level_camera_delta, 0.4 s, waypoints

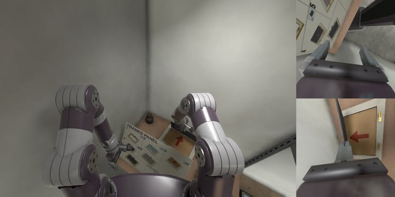R 268 732 438, 39 91 11, -58 34 -74, 2. L -163 711 228, 15 98 -10, -27 -6 -96, 94. Base. Camera 911, 0 69 73, 100 0 0

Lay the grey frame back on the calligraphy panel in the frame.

R500514501500500500498 L500500500500500500500 B500500500
